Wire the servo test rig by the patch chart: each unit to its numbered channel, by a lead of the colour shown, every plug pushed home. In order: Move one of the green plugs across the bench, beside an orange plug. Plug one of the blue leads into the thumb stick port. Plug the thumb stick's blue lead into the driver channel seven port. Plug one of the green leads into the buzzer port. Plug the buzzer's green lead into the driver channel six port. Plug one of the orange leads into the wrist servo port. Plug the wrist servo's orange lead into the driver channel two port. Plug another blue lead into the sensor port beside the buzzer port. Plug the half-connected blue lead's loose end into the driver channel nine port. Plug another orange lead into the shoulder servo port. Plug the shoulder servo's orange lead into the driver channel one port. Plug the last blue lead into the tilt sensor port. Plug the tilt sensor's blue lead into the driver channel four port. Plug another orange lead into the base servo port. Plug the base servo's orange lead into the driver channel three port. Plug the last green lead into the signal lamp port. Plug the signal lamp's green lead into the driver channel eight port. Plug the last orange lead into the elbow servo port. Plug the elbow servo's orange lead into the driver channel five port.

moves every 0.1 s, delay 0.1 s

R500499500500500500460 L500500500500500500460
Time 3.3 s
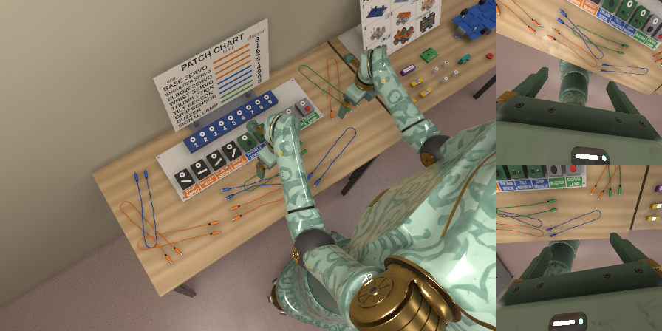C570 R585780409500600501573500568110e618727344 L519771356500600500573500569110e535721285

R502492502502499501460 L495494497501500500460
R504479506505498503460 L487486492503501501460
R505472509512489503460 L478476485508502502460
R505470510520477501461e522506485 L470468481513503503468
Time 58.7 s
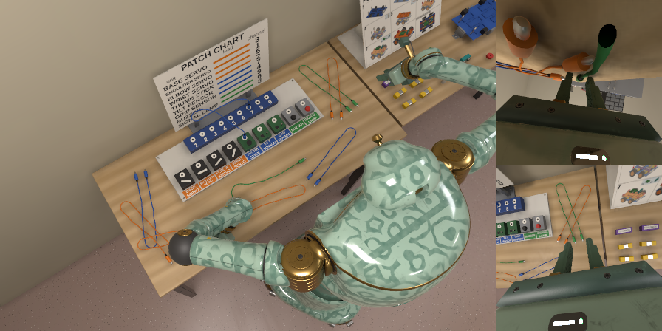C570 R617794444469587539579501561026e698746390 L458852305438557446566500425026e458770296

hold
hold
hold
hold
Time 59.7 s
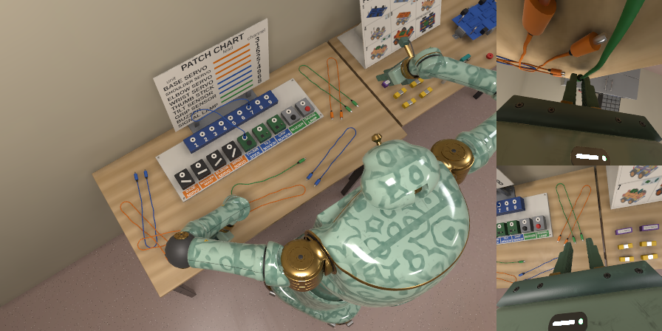C570 R616794444469587539579501561026e698746390 L458845306444563446572503430011e455763291

L519463532518489494500
L525471541519491494500
L529478548519493494500
L531483551519494495500
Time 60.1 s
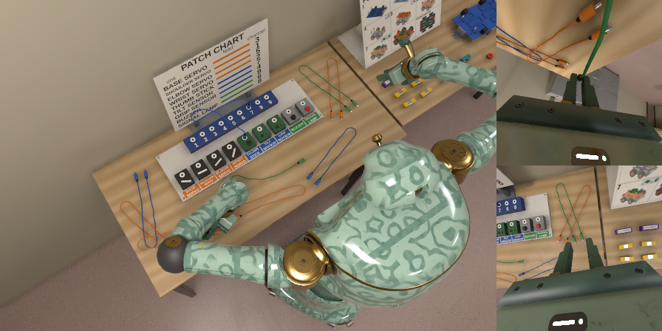C570 R617794444469587539579501561026e698746390 L467831320458580458582513444011e454754292

L532485553519495495500
L532486554520496495500
L532487554519496494500
L533487554519495494500e507504524
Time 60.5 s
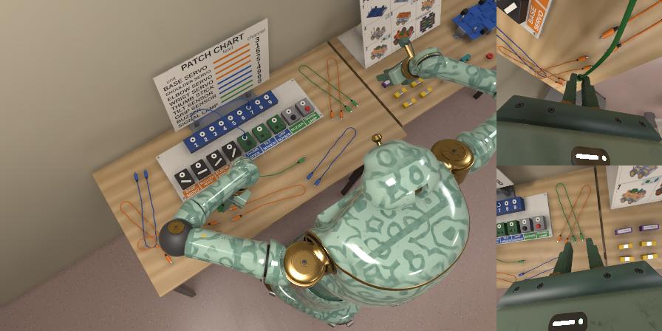C570 R616794444469587539579501561026e698746390 L481825343466592479587522455011e456751303

L533487554518495494500e508504525
L533487554518495494500
L533487554518495493500
L534487554518495493500
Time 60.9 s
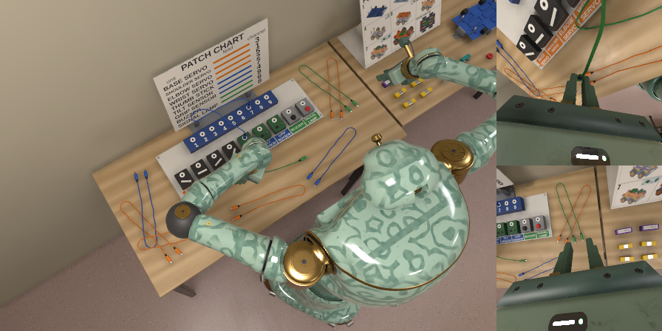C570 R616794444469587539579500561026e698746390 L495819365475597501592524468011e461752314

L533487554517495493500
L533487554516494493500
L534488555516494492500
L534488555517494492500
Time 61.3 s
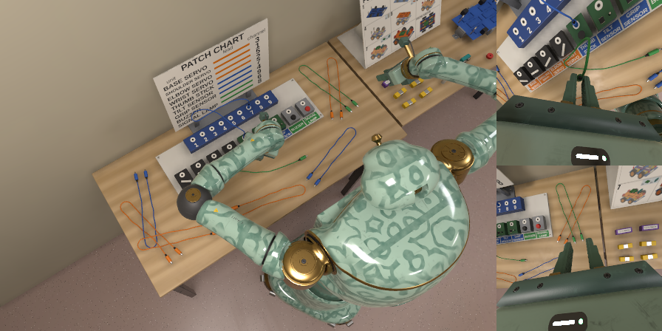C570 R616794444469587539579500561026e698746390 L509814388484596522596520481011e468754326

L534488554516494492500
L534488553516494492500
L534488554516494492500
L534489554515493492500
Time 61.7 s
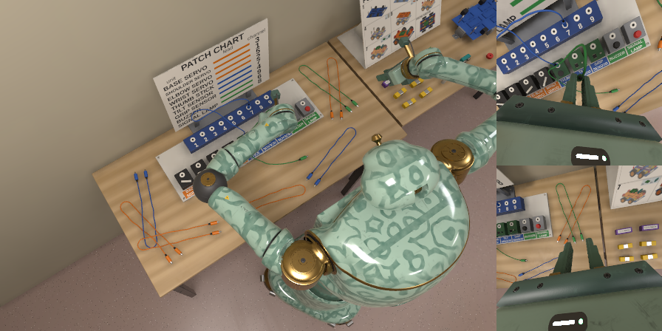C570 R617794445469587539579500561026e698746390 L523809411492591541599511494011e479758338

L535496553514492493500
L533507549512492494500
L526526538509492495500
L517543525506492497500
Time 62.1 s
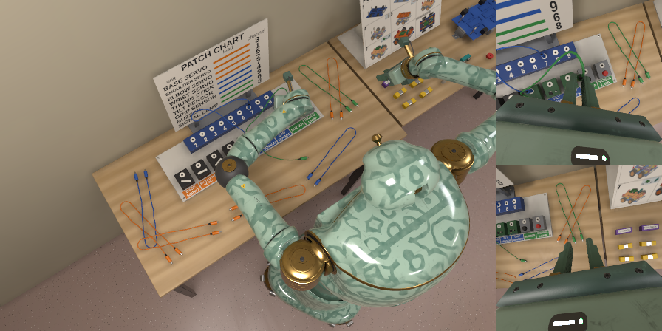C570 R617794445469587539579500561026e698746390 L537810433495583555600501507011e495765348

L509550513503494499500
L504548504501496500500
L501538500
L501527499500499501500
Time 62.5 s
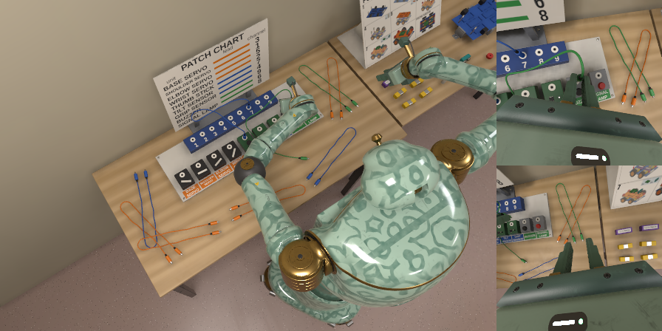C570 R617794445469587539579501561026e698746390 L540830438492582557599499515011e503775348

L500515499
hold
hold
hold
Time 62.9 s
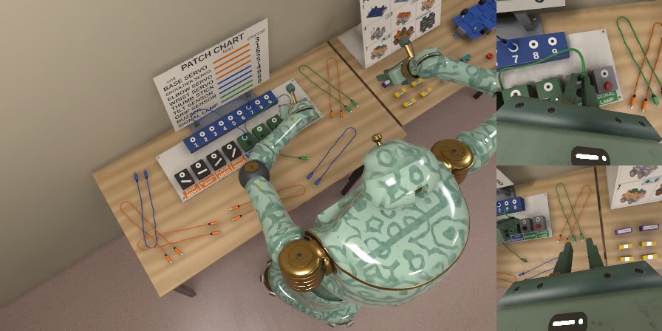C570 R617794445469587539579501561026e698746390 L540835438491582557599500515011e505777348

hold
hold
hold
L501505500
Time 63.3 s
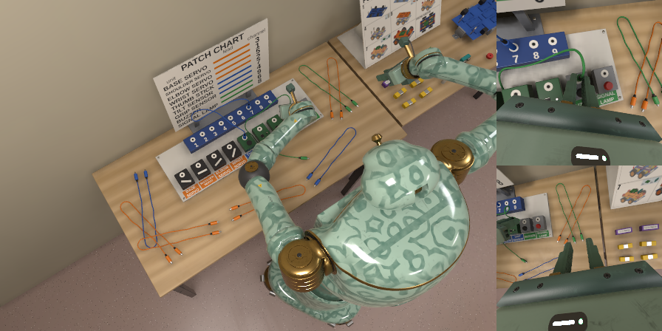C570 R617794445469587539579501561026e698746390 L540835437491582557599500515011e505777348

L501510500
L501511500
L501509500
L500509499
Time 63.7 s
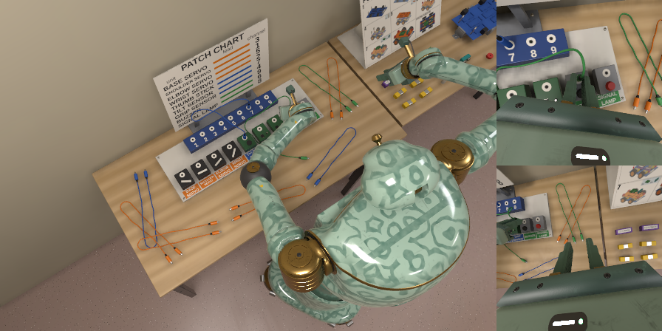C570 R617794445469587539579501561026e698746390 L541839438491582557599500515011e507779348

L500509499
L500510499
L500512499
hold
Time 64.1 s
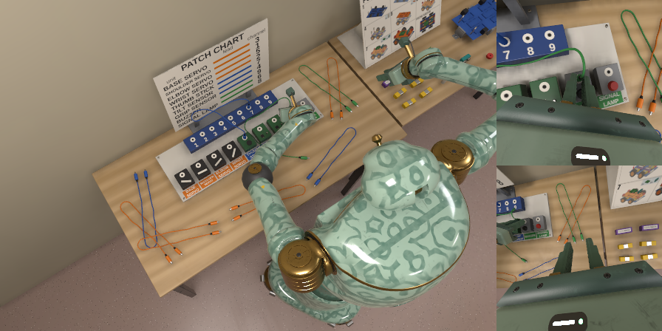C570 R617794444469587539579500561026e698746390 L541841438491581558599501515011e507781347

hold
L500506499
hold
L500505499
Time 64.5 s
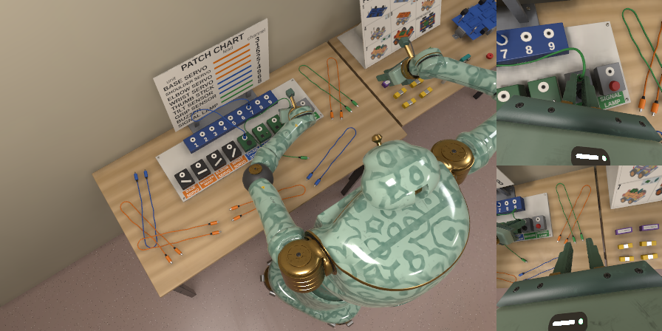C570 R617794444469587539579501561026e698746390 L541843438491581558599500515011e508781347

L500502499
L500499499e499495502
L500498499
hold
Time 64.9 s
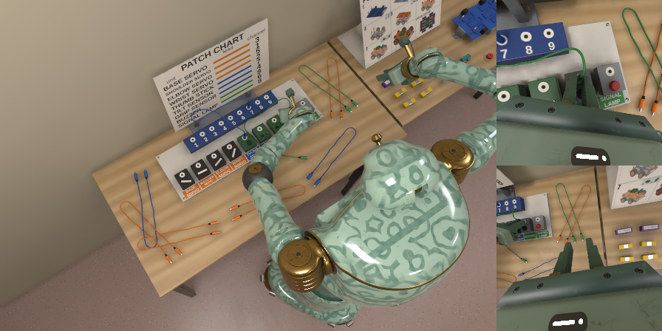C570 R616794445469587539579501561026e698746390 L541843438491582557599500515011e507780348

hold
L500498499500500500515
hold
hold
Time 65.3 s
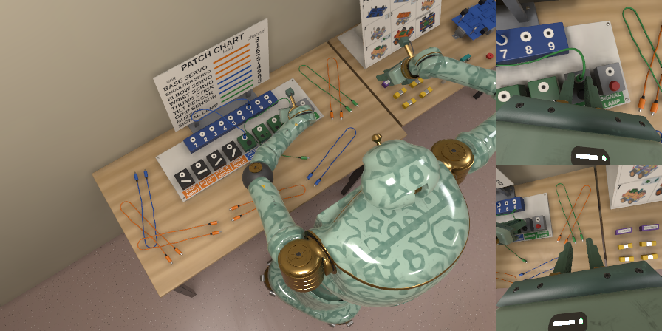C570 R617794445469587539579501561026e698746390 L541842438491582557599500515026e507780348

hold
L500494496
L502482488
L504471476500498497500
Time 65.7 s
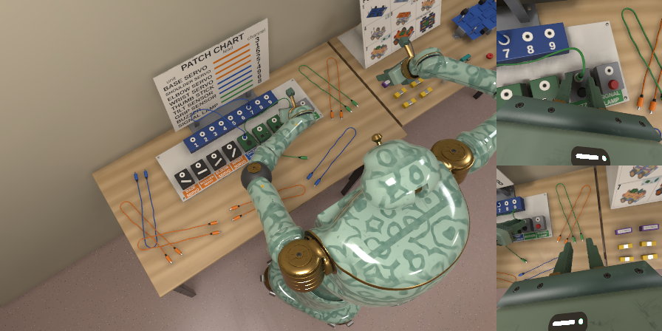C570 R617794445469587539579501561026e698746390 L541839435491582557599500515026e504779347

L506466464498496492500
L506471460495492482500e465494483
L506481463491487471500
L505491469487483464500
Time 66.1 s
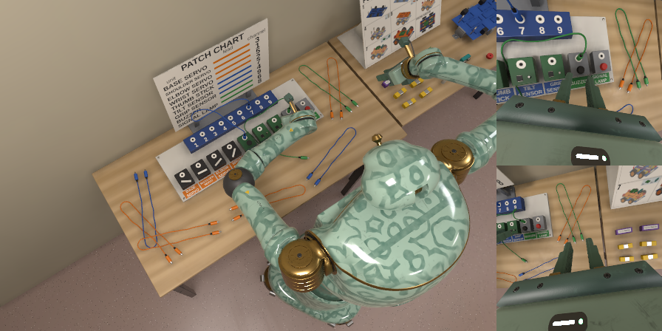C570 R617794444469587539579501561026e698746390 L543827420506585552593477527026e490777340

L505497473483481462500
L505500476479481464500
L506502477476481465500
L506504478474482467500
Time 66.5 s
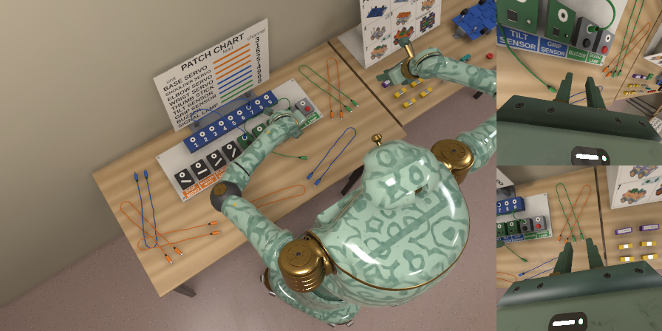C570 R617794444469587539579501561026e698746390 L545827410540586533560449561026e483782332

L505506479471483469500
L505508480468484472500
L505510480466485474500
L506514480466487477500
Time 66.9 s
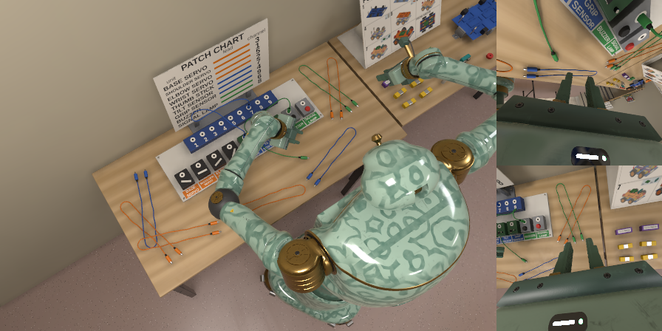C570 R617794445469587539579501561026e698746390 L547830401568572509522468592026e483786329

L506519480468490481500
L507522483475494487500
L507523488487497493500
L505518493496499498500
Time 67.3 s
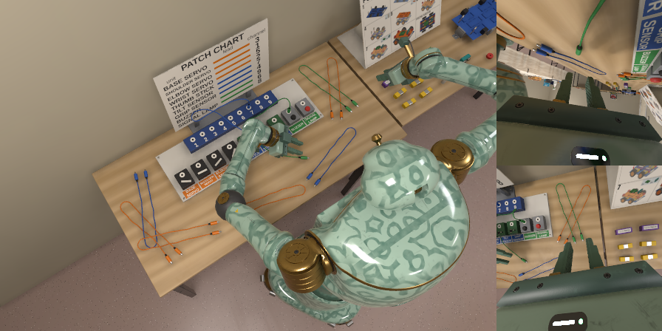C570 R617794445469587539579501561026e698746390 L550839394582557494508499600026e489791329

hold
hold
hold
L500500500500500500500
hold
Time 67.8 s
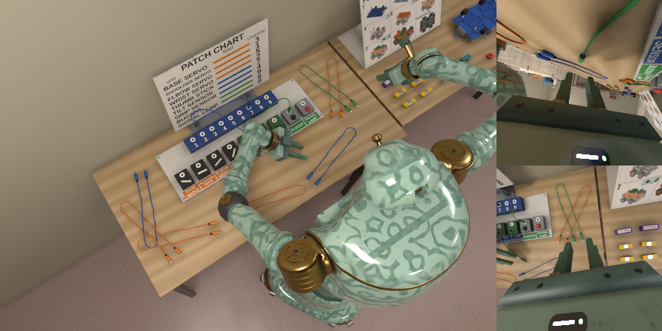C570 R616794445469587539579501561026e698746390 L551841393582557493508500600026e489792329

hold
hold
L503507499
L507515499
L508520498
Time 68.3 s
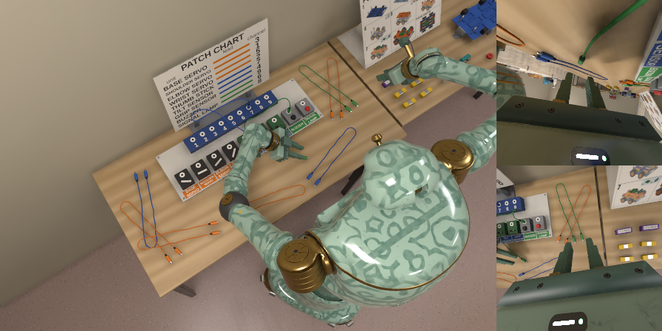C570 R616794444469587539579501561026e698746390 L552845393582557493508500600026e491794329

L506521498
L503517499
L503511499
L502506499
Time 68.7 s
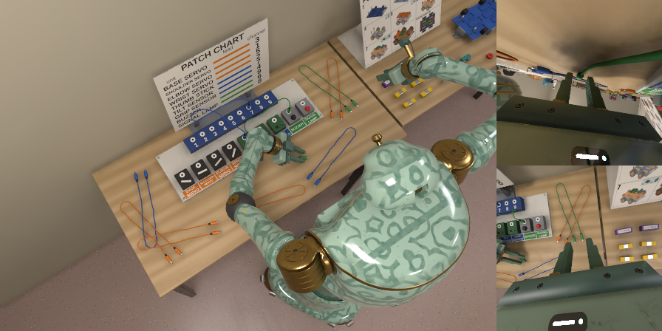C570 R616794445469587539579501561026e698746390 L554852393582557493508500600026e495797329

hold
L501502499500500501500
hold
hold
L501501500500500500474
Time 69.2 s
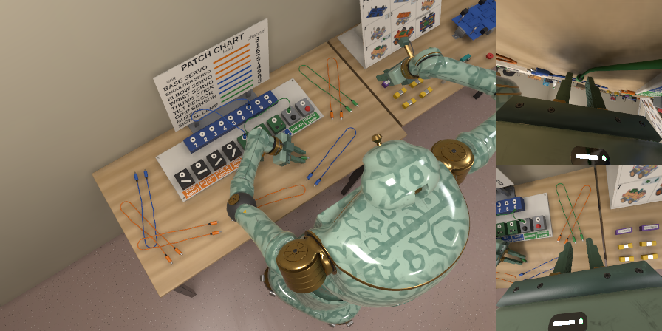C570 R616794444469587539579501561026e698746390 L554852393582557493508500600026e496797329

L501500500
hold
hold
hold
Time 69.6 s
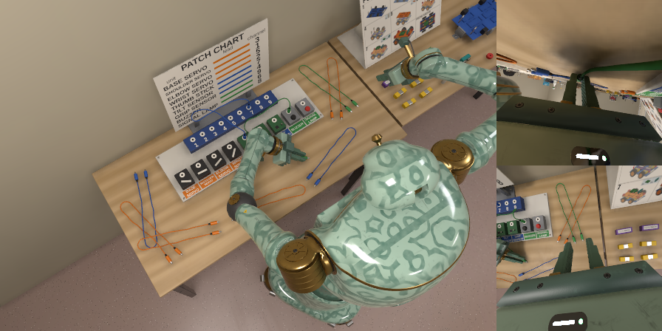C570 R616794444469587539579501561026e698746390 L554852393582557493508500600011e496797330

L499487500
L498473501502502501500
L492460505509506505500
L486454509516511509500
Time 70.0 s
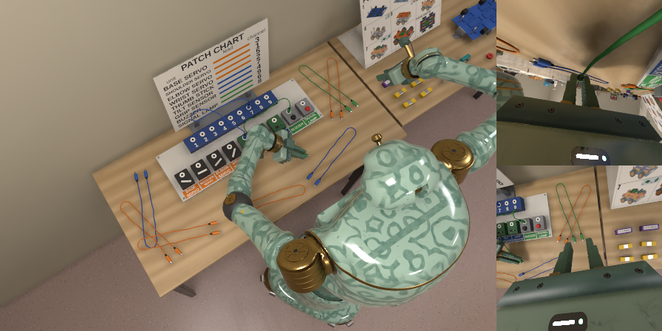C570 R617794445469587539579501561026e698746390 L553842394580560494512495599011e490793329

L479455514520513513500
L474458518522513516500
L470461522523512518500
L466464526523510520500
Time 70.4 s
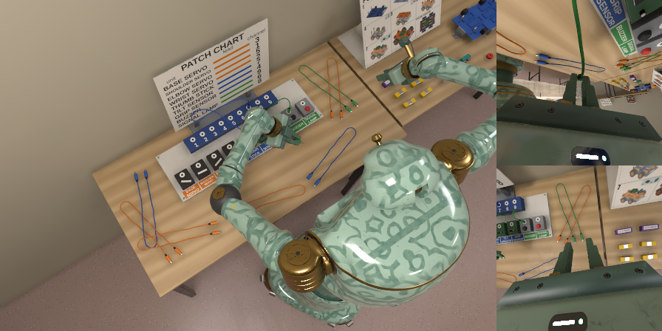C570 R617794445469587539579501561026e698746390 L542824402563577503534469589011e482780332

L464467529522509522500
L462469531521507523500
L458474534520505525500
L455478535519504526500
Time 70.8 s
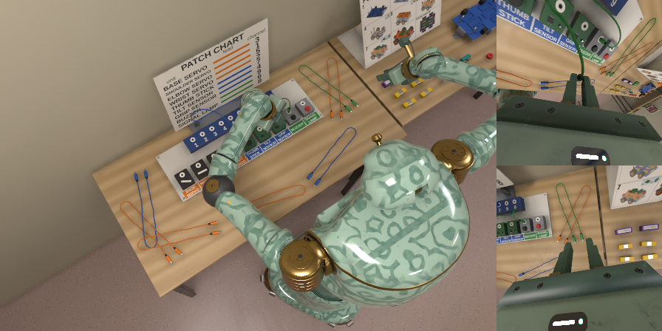C570 R617794445469587539579501561026e698746390 L526811415536590524556459572011e479768335

L453483535517502526500
L450489534515500527500
L449501532512499527500
L452514529510500527500
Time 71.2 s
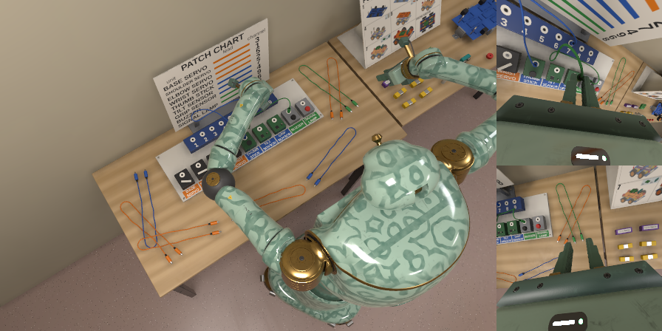C570 R617794444469587539579501561026e698746390 L505806430501590543572469563011e481762338

L464532522506502526500
L477546514502504525500
L489551506500506520500
L497549501499506515500
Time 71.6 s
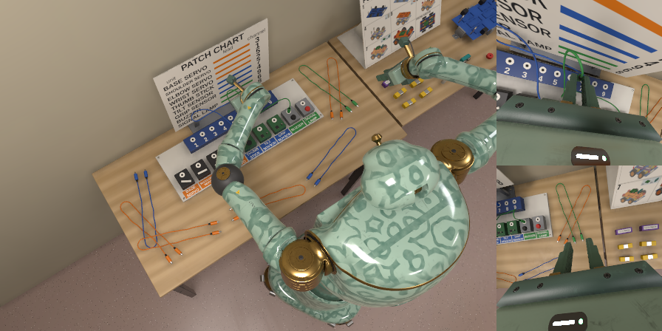C570 R617794445469587539579501561026e698746390 L493823437473584548582493557011e488769342

L500540498499504508500
L501529498e508510502
L501516499
L501506499500500500500
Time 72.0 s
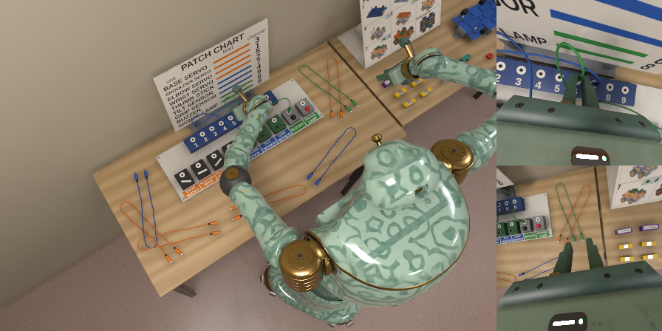C570 R616794445469587539579501561026e698746390 L493835437469582548584500554011e492774342

hold
hold
hold
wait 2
L501504499
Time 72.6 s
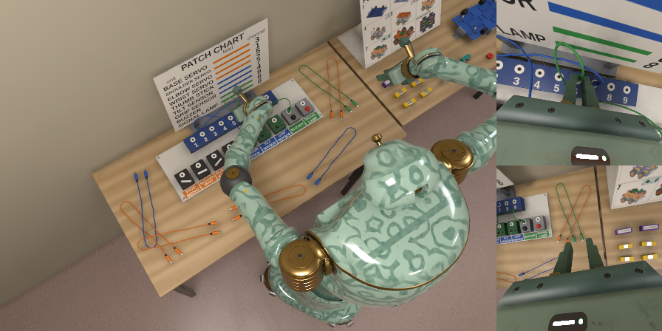C570 R617794445469587539579501561026e698746390 L493835437469582548584500554011e492774342

L501508499
L500510499
L500509499
L500509499
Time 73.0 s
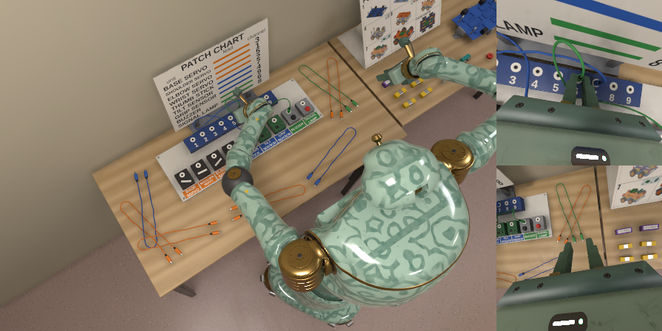C570 R617794445469587539579501561026e698746390 L493839437469582548584500554011e493776342

L500510499
L500511499
L500512499
L500511499499500500500
